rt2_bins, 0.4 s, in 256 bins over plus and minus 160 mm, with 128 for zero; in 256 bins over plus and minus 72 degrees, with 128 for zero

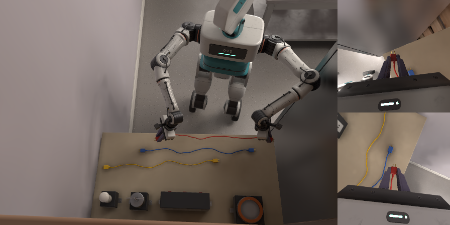R 646 -282 82, 19 -37 -91, -89 -46 0, 21. L 511 322 83, 2 42 -91, 100 -4 0, 21. Base. Camera 1109 -18 1594, -38 -15 -91, -24 97 -6

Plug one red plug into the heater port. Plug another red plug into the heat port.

0 128 128 129 128 128 128 255 128 128 129 128 128 128 255 128 128 128
